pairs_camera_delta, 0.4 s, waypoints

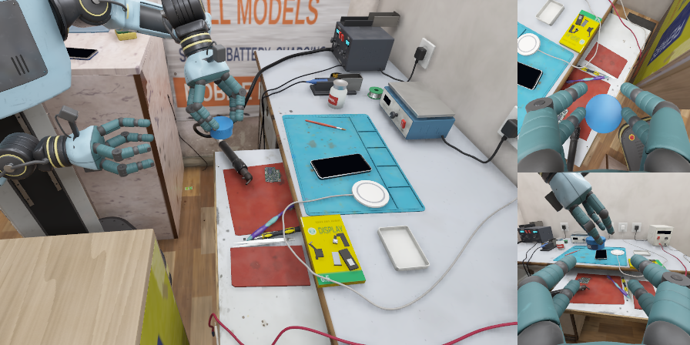R -225 -58 619, 97 -13 22, 25 66 -71, 66, tips 19 -41 131, 19 41 132, -19 41 132, -19 -41 131. L -73 -108 639, 31 92 22, -82 38 -43, 39, tips 19 28 131, 19 -28 131, -19 -31 131, -19 31 131. Camera 637, 4 -73 -68

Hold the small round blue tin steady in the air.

R: position x=+35 y=-5 z=+7 rotation rx=+0.0 ry=-0.1 rz=+0.0 grip=+1 thumb thumb_x=+0 thumb_y=+0 thumb_z=+0 index index_x=+0 index_y=+1 index_z=+0 middle middle_x=+0 middle_y=+1 middle_z=+0 ring ring_x=+0 ring_y=-1 ring_z=+0 | L: position x=-44 y=+7 z=-39 rotation rx=-0.9 ry=+7.2 rz=+7.3 thumb thumb_x=+0 thumb_y=+0 thumb_z=+0 index index_x=+0 index_y=+0 index_z=+0 middle middle_x=+0 middle_y=+22 middle_z=-5 ring ring_x=+0 ring_y=-22 ring_z=-6
